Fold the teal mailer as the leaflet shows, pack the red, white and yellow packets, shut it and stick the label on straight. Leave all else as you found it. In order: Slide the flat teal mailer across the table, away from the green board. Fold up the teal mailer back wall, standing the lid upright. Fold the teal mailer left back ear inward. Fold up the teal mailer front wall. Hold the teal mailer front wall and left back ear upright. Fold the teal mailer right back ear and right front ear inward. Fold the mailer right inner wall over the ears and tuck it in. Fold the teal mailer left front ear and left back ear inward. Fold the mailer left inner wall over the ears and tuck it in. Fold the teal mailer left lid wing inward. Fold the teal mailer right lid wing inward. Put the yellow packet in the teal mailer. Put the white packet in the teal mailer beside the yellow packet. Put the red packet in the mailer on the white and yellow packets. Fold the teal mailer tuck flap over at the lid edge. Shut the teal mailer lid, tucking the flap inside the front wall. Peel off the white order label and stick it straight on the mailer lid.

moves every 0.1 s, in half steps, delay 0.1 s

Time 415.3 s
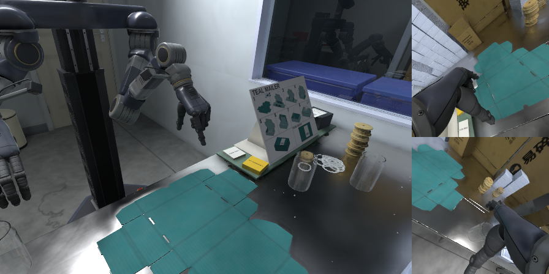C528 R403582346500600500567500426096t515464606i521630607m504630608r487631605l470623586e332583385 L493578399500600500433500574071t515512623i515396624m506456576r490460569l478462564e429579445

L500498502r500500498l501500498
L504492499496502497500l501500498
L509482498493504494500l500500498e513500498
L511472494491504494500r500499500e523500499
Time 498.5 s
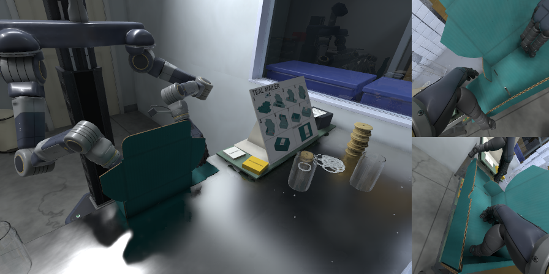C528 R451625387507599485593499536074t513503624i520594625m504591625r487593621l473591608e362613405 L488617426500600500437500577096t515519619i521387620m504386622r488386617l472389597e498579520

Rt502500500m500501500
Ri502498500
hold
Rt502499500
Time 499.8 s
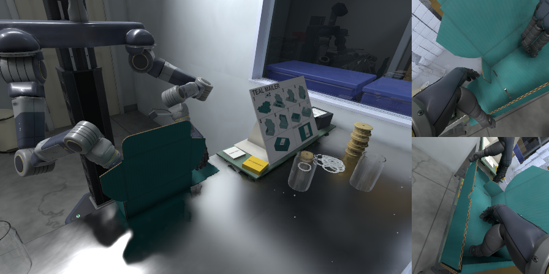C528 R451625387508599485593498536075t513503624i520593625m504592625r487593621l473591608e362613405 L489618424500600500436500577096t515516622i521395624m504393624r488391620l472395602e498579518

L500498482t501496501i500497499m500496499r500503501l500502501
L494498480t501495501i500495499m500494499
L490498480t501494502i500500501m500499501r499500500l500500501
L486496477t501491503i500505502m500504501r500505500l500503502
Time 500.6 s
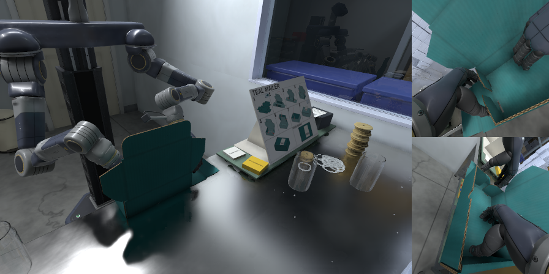C528 R451625387508599485593498536075t513503624i520593625m504592625r487593621l473591608e362613405 L484617414500600500436500577077t513495626i520405626m504402625r488404622l472403606e500579507

L458498467t502494500i500505500m500504500e494500448
L461500472t502494500
L475500483t502499500
L491500492t501505500i501497500m500499500
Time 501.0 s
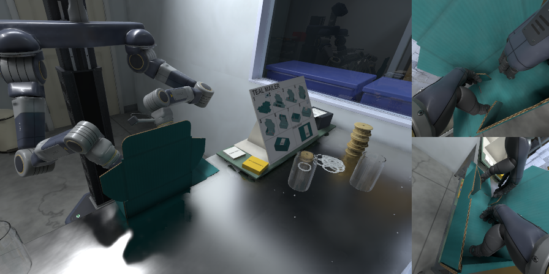C528 R451625387508599485593498536075t513503624i520593625m504592625r487593621l473591608e362613405 L476617408500600500436500577064t514488626i520411627m504407625r488401622l472403606e499579496

Lt501508500i501496500m500498500
Lt501509499i500495499m500497500
Lt500508499
Lt500507499i500497499m500497500
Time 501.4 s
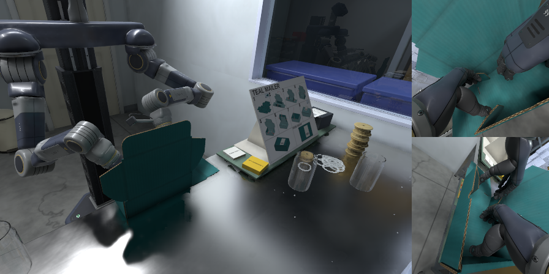C528 R451625387508599485593498536075t513503624i520593625m504592625r487593621l473591608e362613405 L476617408500600500436500577074t515495626i521406626m504406626r488401622l472403606e499579495

hold
Lt500504500m500497500
Li500499500
Lt500503499
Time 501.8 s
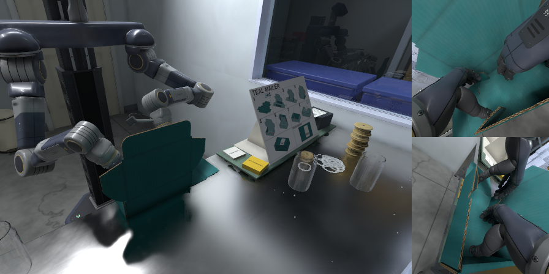C528 R451625387508599485593498536075t513503624i520593625m504592625r487593621l473591608e362613405 L476617408500600500436500577081t515500625i521404625m504405626r488401622l472403606e499579495

hold
Lt500503499
L498500498t500504499i500498500m500496499r500499500l500498499
L496500497t500508499i500494499m500492499r500495500l500495497
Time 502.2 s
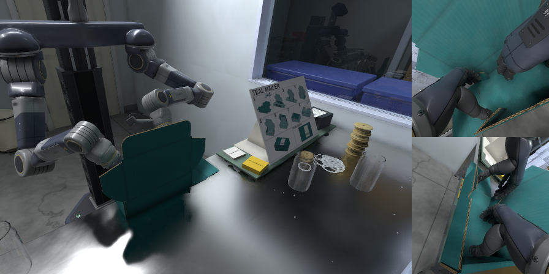C528 R451625387508599485593498536075t513503624i520593625m504592625r487593621l473591608e362613405 L476617408500600500436500577083t515501625i521403625m504405626r488401622l472403606e499579495

L496500497t500511498i500492498m501490499r500493500l500494497
Li500494499m501491500r500493499l499494497
L514496511t501507498m501492499l499495497
L535492528t501507498i500499500m500493499
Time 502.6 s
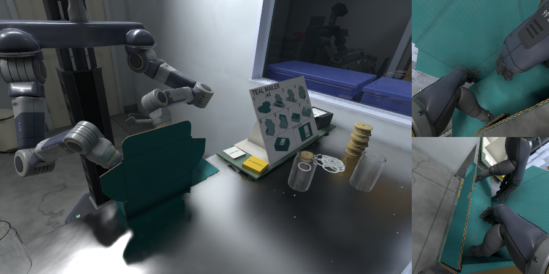C528 R451625387508599485593498536075t513503624i520593625m504592625r487593621l473591608e362613405 L475617408500600500436500577096t515509624i521394624m504397626r488393621l472397603e498579495

L544492536t500507498e510492553
L540494535m499495499e508492551
L534496532m500501500e504494548
L535496530t499500500
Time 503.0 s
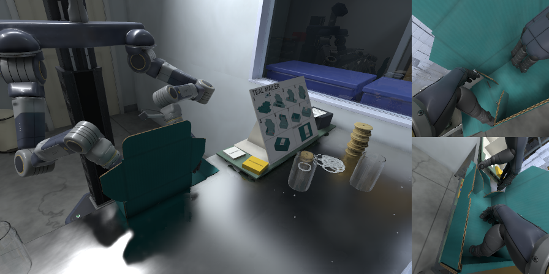C528 R451625387508599485593498536075t513503624i520593625m504592625r487593621l473591608e362613405 L484615415500600500436501577096t515516622i521394624m504390625r488392621l472398604e500578505

L523496519t500497501
L507498507m500501500
Lm500501500
hold
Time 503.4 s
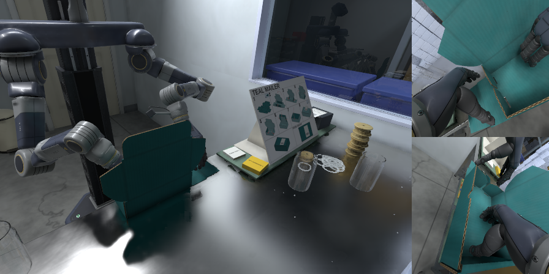C528 R451625387508599485593498536075t513503624i520593625m504592625r487593621l473591608e362613405 L488614419500600500437500577096t515513623i521394624m504392625r488392621l472398604e500578512

hold
hold
hold
Le486526497
Le468560496
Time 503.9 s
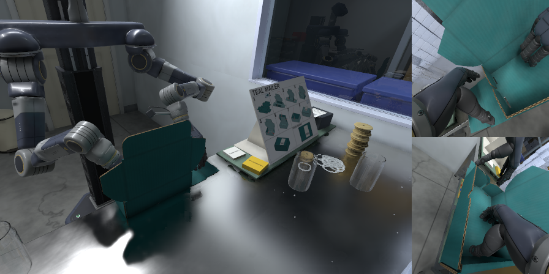C528 R451625387508599485593498536075t513503624i520593625m504592625r487593621l473591608e362613405 L488614419500600500436500577096t515513623i521394624m504393625r488392621l472398604e500578512

Le455574491
Le451570488
Le448564485
Le444560482
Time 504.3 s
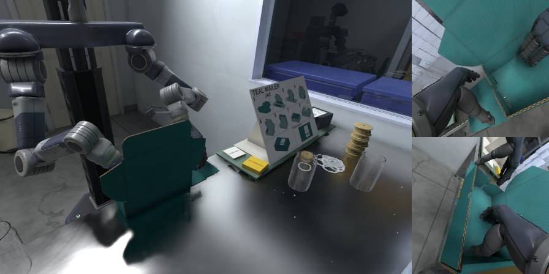C528 R451625387508599485593498536075t513503624i520593625m504592625r487593621l473591608e362613405 L488614419500600500436500577096t515513623i521394624m504393625r488392621l472398604e491592510

Le445556479
Le446550477
Le446542477
Le446536477
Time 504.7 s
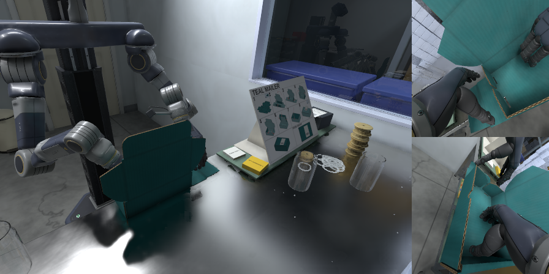C528 R451625387508599485593498536075t513503624i520593625m504592625r487593621l473591608e362613405 L488614419500600500436500577096t515513623i521394624m504393625r488392621l472398604e479604506

Le448532477
Le450526475
Le452522476
Le456518477
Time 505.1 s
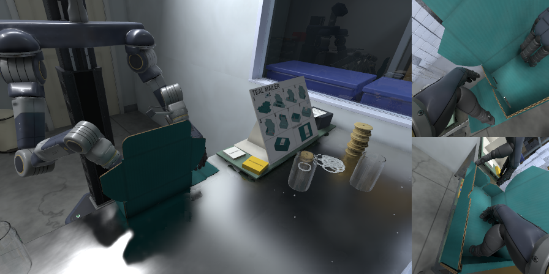C528 R451625387508599485593498536075t513503624i520593625m504592625r487593621l473591608e362613405 L488614419500600500437500577096t515513623i521394624m504393625r488392621l472398604e468612500

Le459516479
L500500498e461512480
L500502502498502500500t500503498i500495497m500496498r500496498l499491494e458512485
L501506527490512498500t500511494i500488493m500489493r500489493l499486490e443520519
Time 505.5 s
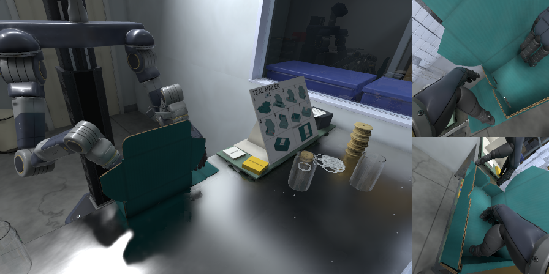C528 R451625387508599485593498536075t513503624i520593625m504592625r487593621l473591608e362613405 L488614419500600500436500577096t515513623i521394624m504393625r488392621l472398604e458615495

L505508554482522496500t502518489i500479485m500480486r500480486l497480483e430526551
L507508567478526498500t499519487m500485488r500484489l498485486e423520558
L504508568478528498500t497512490i500488489m500490492
L505508566478528496500t499505494i500494494m500494496r500495495l499496495
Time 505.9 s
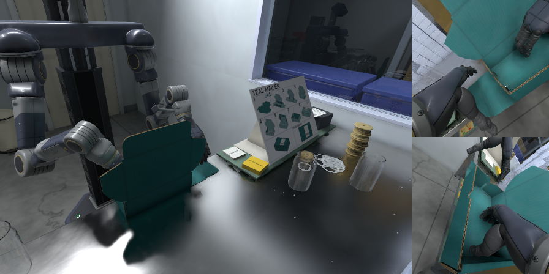C528 R451625387508599485593498536075t513503624i520593625m504592625r487593621l473591608e362613405 L489616429501599488448511585096t516531613i521376613m504375612r488374609l470379588e443620503

L505510564480528498500t500502497
L507510565480528498500
L507510565478528498500
L505510564478528498500
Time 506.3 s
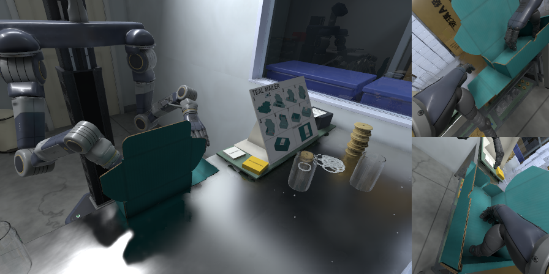C528 R451625387508599485593498536074t513503624i520593625m504592625r487593621l473591608e362613405 L490617443499596472467527591096t515536606i521370607m504370609r488369604l469375584e429620508

L504510562478526498500
L496516550477518501500
L486524536478508508500
L477532522477496514500
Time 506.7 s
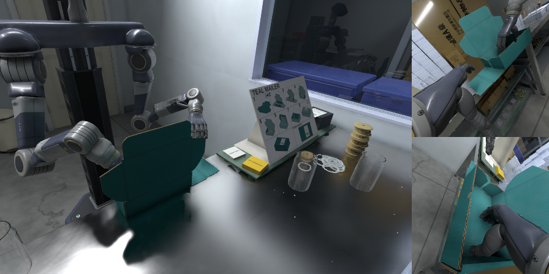C528 R451625387508599485593498536074t513503624i520593625m504592625r487593621l473591608e362613405 L490620456494589455484544588096t515536606i521370607m504369609r488369604l469375584e425620507

L469538512476486518500
L465540509476484518500
L466542507476484519500
L471546504478484520500
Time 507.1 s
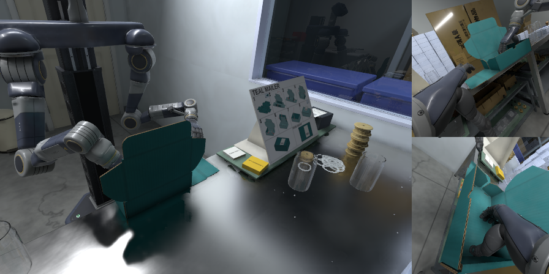C528 R451625387508599485593498536074t513503624i520593625m504592625r487593621l473591608e362613405 L483627460489578438472557577096t515536606i521370607m504369609r488369604l469375584e411618506

L472552498478486520500
L478560489476486519500
L483566482476484519500
L486568481476484519500e491494486
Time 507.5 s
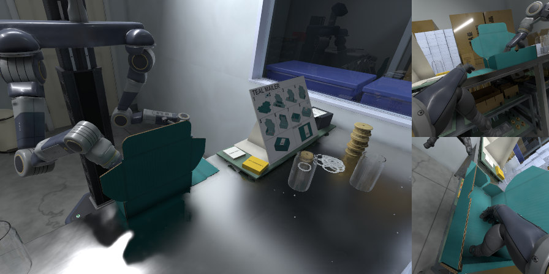C528 R451625387508599485593498536074t513503624i520594625m504592625r487593621l473591608e362613405 L477638459486562423454565561096t515536606i521370607m504369609r488369604l469375584e402614504

L487564483478486518500
L492538488488492510500
L497512495497498504500
hold
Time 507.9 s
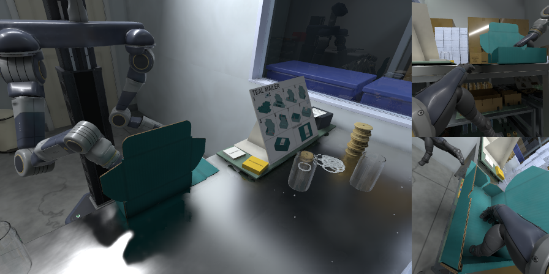C528 R451625387508599485593498536074t513503624i520594625m504592625r487593621l473591608e362613405 L475650455488548413441567545096t515536606i521370607m504369609r488369604l469375584e401613502

hold
L517500479
L532500462
L535494460
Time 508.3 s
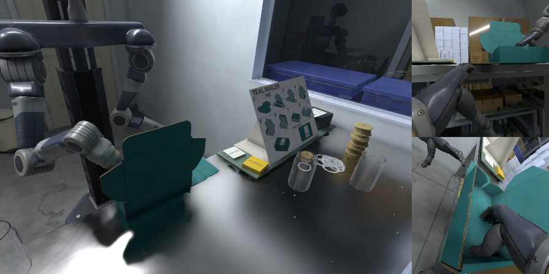C528 R451625387508599485593498536074t513503624i520594625m504592625r487593621l473591608e362613405 L477650452488548413441567545096t515536606i521370607m504369609r488369604l469375584e402614502

L527488469
L519474486505502495500
L514462501513506488500
L514456509520512484500
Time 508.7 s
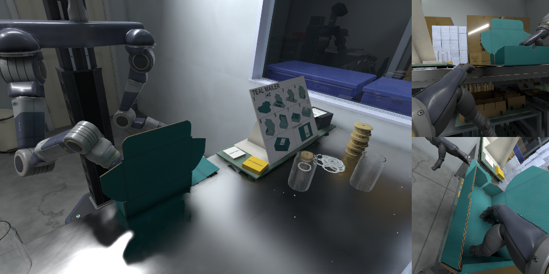C528 R451625387508599485593498536074t513503624i520594625m504592625r487593621l473591608e362613405 L483646447488551415443567548096t515536606i521370607m504369609r488369604l469375584e405615504

L514454511526516481500
L513448509527516479500
L507442504526516481500
L502438498526516481500
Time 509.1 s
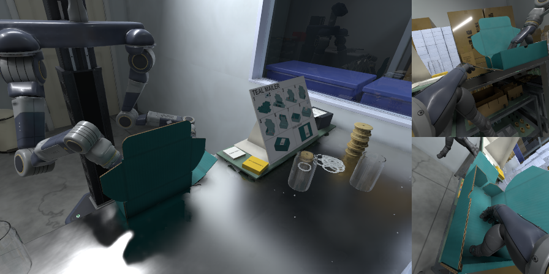C528 R451625387508599485593498536074t513503624i520593625m504592625r487593621l473591608e362613405 L485635450487568428459563566096t515536606i521371607m504369609r488369604l469375584e408616505

L497438495527518479500i501499499
L494440491527518479500
L489442485526518481500
L484444480526518481500
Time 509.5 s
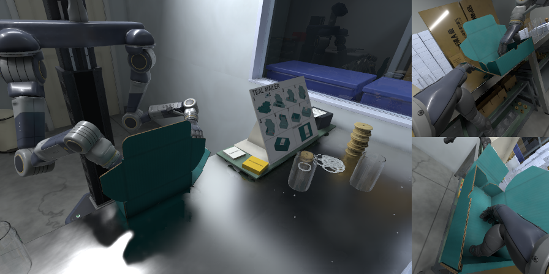C528 R451625387508599485593498536074t513503624i520593625m504592625r487593621l473591608e362613405 L485622450490583446478552583096t515536606i521371607m504369609r488369604l469375584e415618507

L480448478525516479500i501498499
L477452475525516479500
L477458473524516482500
L485476483515510489500
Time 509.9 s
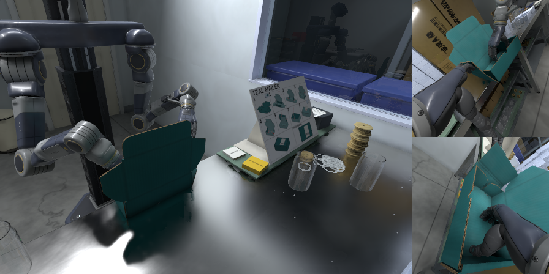C528 R451625387508599485593498536074t513503624i520593625m504592625r487593621l473591608e362613405 L481611446498593464496535593096t515536606i521370607m504369609r488369604l469375584e426620508

L495492493i502499499
L498500498500502500500
hold
hold
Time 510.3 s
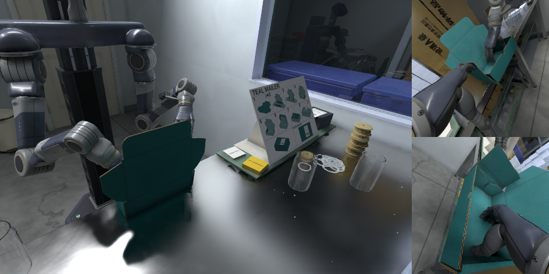C528 R451625387508599485593498536075t513503624i520593625m504592625r487593621l473591608e362613405 L479609444500595469500531595096t515536606i521370606m504369609r488369604l469375584e432620508

L506496491500508500500t500497504i500504504m500505504r500504504l501504505
L510490484500516498500t500489509i500512510m500513510r500512510l503511511
L512488482501520496500t500488510i500512510m500513510l502511511
L512490482502520498500t500490507i500512509m500513509r500512509l501510509
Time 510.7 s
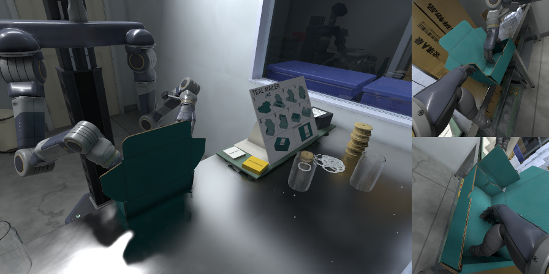C528 R451625387508599485593498536074t513503624i520593625m504592625r487593621l473591608e362613405 L481608442499595469508531595096t515530613i521377613m504378616r488377611l471383592e437620507

L510490482502520498500t501494504i500512508m500513508r500512508l500510508
L510490482501520496500t500496502i500513507m500513506r500512507l500510507
L515490479501520496500t500496502i500514505m500513503r500512504l501510506
L518492473501522494500t500495503i501512503m500512501r500512502l501509505
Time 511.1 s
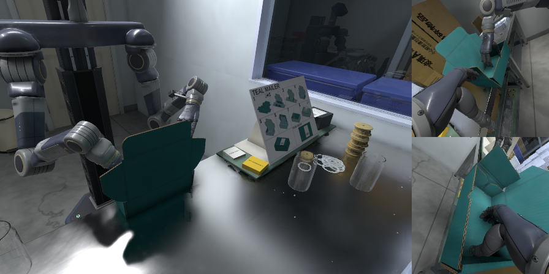C528 R451625387508599485593498536074t513503624i520593625m504592625r487593621l473591608e362613405 L483606439496595470523530593096t515521619i520394624m504394625r488392621l472396602e448619505

L518492471502524492500t500492504i501509501m500512500r500512500
L518492473499524494500t500489504i500512500m500512500r500512500e553482490
L520492473499522494500t500486503i500511500m500512500r500512500l500508503
L520492471500522492500i500510500m500512500r500513500l500510503
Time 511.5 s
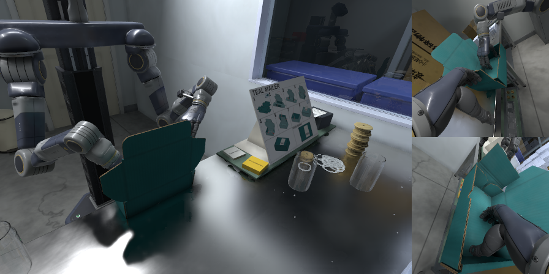C528 R451625387508599485593498536075t513503624i520593625m504592625r487593621l473591608e362613405 L488604433495596471541528587085t515510623i521411626m504410625r488408621l473403606e460615502

L512490470500524492500t500489501i500511500m500512500r500512500l500509502
L508492469500526492500t500488500i500509500m500505500r500510500l500512501
L508492469500526492500t500489500i500505500m500504500r500505500l500506500
L509492467502526492500t500490500i500502500r500503500l500505500
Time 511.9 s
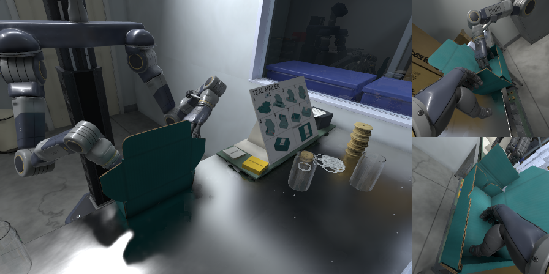C528 R451625387508599485593498536075t513503624i520593625m504592625r487593621l473591608e362613405 L491602427496596472559525577057t515495625i521423626m504423625r488422622l473418609e470610498

L509492467500526492500t500489500l500503500e542468484
L506492469500524492500t500497500i500503500m500501500e541468490
L498498469499520496500t501487498i500508498m500504499e527476489
L486504467498516500500t502477495i500513497m500506498
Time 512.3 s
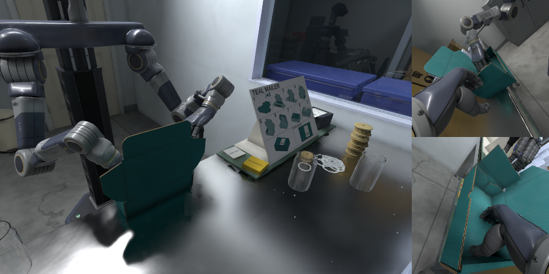C528 R451625387508599485593498536075t513503624i520593625m504592625r487593621l473591608e362613405 L493600420496596473574521564044t515485625i521426626m504426625r488424622l472422609e479603494

L482506468497514504500t500498500i500497500m500498500
L480506467497514504500m500494501
L479510471496508507500m500492502
L476516477496504509500
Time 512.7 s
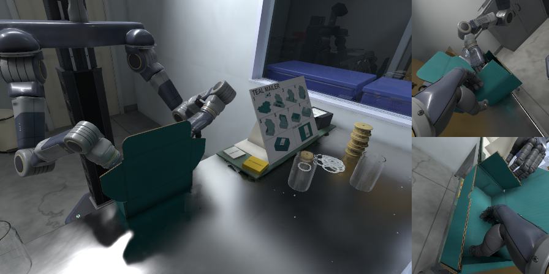C528 R451625387508599485593498536075t513503624i520593625m504592625r487593621l473591608e362613405 L489601413490596472580524555037t515479624i521426625m504427625r488424622l472422609e481600490

L476520479498502512500m499495501
L476520479498500510500
L473528480502500502500i500496501
L475536483506498491500
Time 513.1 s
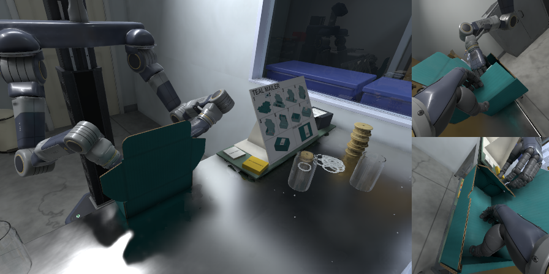C528 R451625387508599485593498536075t513503624i520593625m504592625r487593621l473591608e362613405 L484605408483594470578531554041t515481624i521428625m504422626r488424622l472422609e478602488

L482538488510496480500i501495501m500502500
L489536494511496476500
L493524496506498483500
L496510497
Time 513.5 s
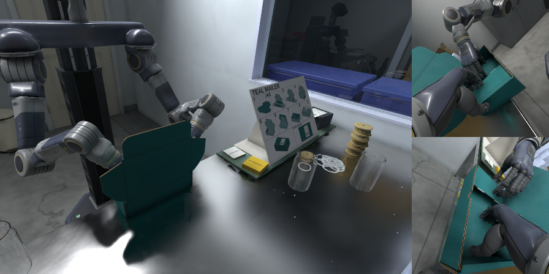C528 R451625387508599485593498536075t513503624i520593625m504592625r487593621l473591608e362613405 L481613407497597476580517557046t515484624i521423626m504424626r488424622l472422609e475604488

Li500501500m500501500r500503500l500503500
Lt501493499i499504499m501502499r500506500l500506500
L498504500502500498500t501489499i499507499m501503499
L496508499502498492500t501487498m500503499
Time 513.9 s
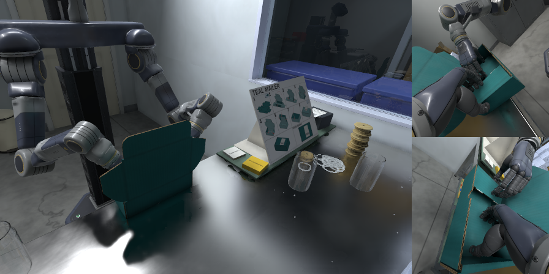C528 R451625387508599485593498536075t513503624i520593625m504592625r487593621l473591608e362613405 L481613407498597477581515557044t515484624i521424625m504425625r488428622l472426609e475604489

L494512501503496484500t501487498i500506499
L492516500504496480500t501490499i500503500
L490520500504496478500t502494500i500502500m500499501
L490526498505494475500t502496500i501500500
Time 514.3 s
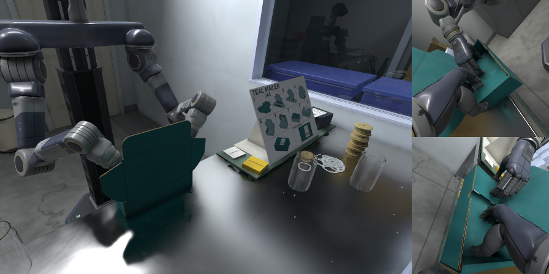C528 R451625387508599485593498536075t513503624i520593625m504592625r487593621l473591608e362613405 L481615407511597479580504560039t513481624i520428625m504428624r488430622l472428609e474605489

L493532496504492468500t502497500i501498500
L495530495503492466500t502497500m500499500
L497526495502492470500t501498500i500499500
L498516498502494482500
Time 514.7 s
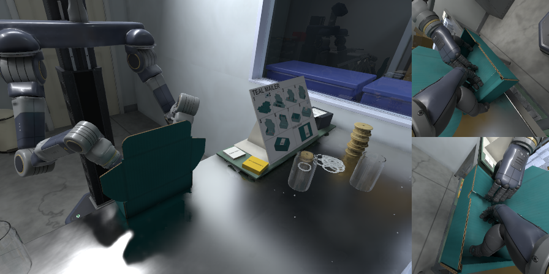C528 R451625387508599485593498536075t513503624i520593625m504592625r487593621l473591608e362613405 L481620407532593483576486564042t514483624i521426625m504426625r488430622l472428609e471608491

Lt500498500
hold
L500502498500500500500
Lt501494499
L504504501495500495500t501485497i500505499m500503499
L507504506491500492500t502474494i500511498m500506498
